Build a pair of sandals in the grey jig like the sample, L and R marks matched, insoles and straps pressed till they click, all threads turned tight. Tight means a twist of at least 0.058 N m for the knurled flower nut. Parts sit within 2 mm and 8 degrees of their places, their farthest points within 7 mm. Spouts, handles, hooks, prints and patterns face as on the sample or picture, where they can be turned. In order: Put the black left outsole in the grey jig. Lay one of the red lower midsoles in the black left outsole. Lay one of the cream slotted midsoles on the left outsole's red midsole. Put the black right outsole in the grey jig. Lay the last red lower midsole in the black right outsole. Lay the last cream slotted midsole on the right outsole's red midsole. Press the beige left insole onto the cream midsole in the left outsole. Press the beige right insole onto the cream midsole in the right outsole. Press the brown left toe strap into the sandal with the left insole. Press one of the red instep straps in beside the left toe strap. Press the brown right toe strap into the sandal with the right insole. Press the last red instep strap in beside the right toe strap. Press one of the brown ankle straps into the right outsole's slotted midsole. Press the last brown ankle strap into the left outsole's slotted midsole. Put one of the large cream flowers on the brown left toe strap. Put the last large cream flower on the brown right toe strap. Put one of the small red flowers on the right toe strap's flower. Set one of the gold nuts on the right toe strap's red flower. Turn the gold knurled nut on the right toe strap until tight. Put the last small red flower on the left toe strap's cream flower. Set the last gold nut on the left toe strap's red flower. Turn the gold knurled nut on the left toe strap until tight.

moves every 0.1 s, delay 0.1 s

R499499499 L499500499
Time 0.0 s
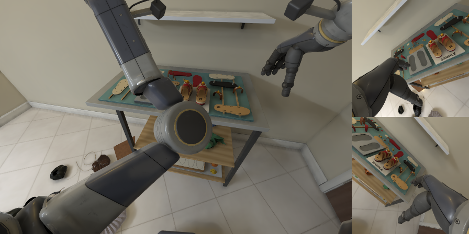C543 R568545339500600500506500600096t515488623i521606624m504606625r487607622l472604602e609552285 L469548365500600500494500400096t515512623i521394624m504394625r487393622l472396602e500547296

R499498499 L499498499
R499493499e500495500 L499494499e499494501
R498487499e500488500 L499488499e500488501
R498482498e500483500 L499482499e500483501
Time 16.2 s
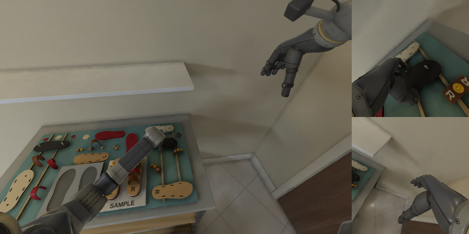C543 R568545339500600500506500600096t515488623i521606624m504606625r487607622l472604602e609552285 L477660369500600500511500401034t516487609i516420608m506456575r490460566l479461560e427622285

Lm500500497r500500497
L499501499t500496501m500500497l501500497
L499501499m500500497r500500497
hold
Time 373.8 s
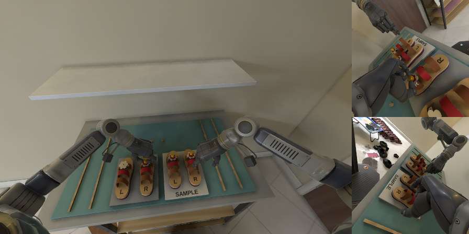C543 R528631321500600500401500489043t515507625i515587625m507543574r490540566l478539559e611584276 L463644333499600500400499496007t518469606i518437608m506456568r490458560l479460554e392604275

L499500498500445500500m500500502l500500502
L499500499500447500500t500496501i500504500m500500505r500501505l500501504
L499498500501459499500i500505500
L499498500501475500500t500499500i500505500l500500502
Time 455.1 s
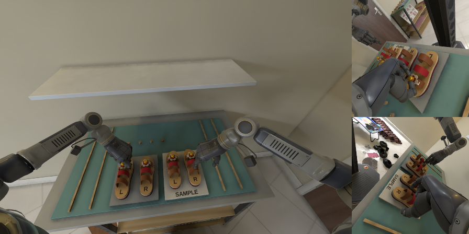C543 R528631321500600500401500489043t515507625i515587625m507543574r490540566l478539559e611584276 L439644330499600500406500535007t518469606i518438608m507457567r491460560l479460554e380582276

L499499499501446500500m500500504l500500502
L499499499500449500500r500500502e491496461
L500500499500454500500t500501500r500500502l500500502
L500500499500458500500m500500501e498502476
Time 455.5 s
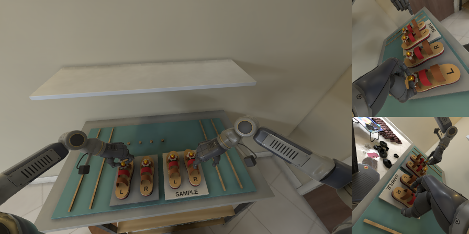C543 R528631321500600501401500489043t515507625i515587625m507543574r490540566l478539559e611584277 L438644330499600499410499457007t518468606i518437608m507457571r491460562l478460556e375583256

L500499499501461499500t499495500i500505500m499500503r499500504l501501503
L500498499501469499500t500495500
L500498499500480500500t500497500i500505500
L500499500500497500500t501500499i500502498
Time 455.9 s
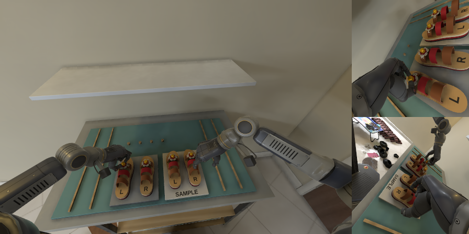C543 R528631321500600501401500489043t515507625i515587625m507543574r490540566l478539559e611584277 L438644330500600500446500416004t517467607i518440609m506457574r490460566l479461559e375586247

L500500500500514500500t501497498i501504497m500500497r500500497l500499498
L500501499500528501500t501495497i501505496l501500497
L501500499500536501500m500500497r500500497l501500497
L501499500500541500500t500494498i501506498m500500497r500500497l501500497
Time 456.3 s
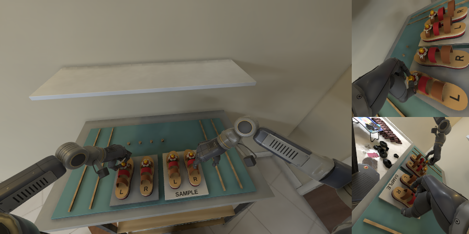C543 R528631321500600500401500489043t515507625i515587625m507543574r490540566l478539559e611584277 L438644330499600499434499425003t518467606i518440607m506457572r490460564l479461558e374582250

L501499500500546499500m500500497r500500497
L502499499500550499500m500500497r500500497l500500498
L502499499500553500500i501506497m500500497r500499497l500500498
L503499498500555500500e516496553
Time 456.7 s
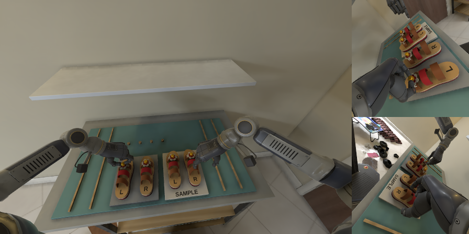C543 R528631321500600501401500489043t515507625i515587625m507543574r490540566l478539559e611584277 L438644330499600500402499482003t517466606i518440608m506457568r490460560l479461555e376582262

L502499498500556500500m500500497r500499498l500499498
L501499498500553500500t501496498i501504498m500500498e522490549
L501499498500540500500t500499499i500501499m500500501r500500501l500500501
L501499498500523500500t500501500i500499500
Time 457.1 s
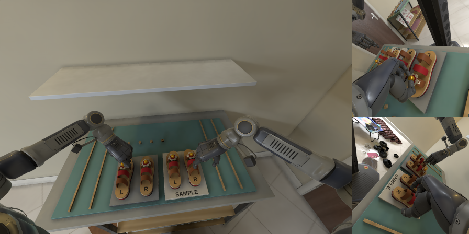C543 R528631321500600500401500489043t515507625i515587625m507543574r490540566l478539559e611584276 L439644330500600500419500559003t517466606i518440608m506457565r490459558l479460552e384580283

L500499498500502500500t500502500i500498500
L499499499501484500500t500503501i500498500e492501488
L499500499501465500500t500502500
L498500499500451500500i500499500e480508457
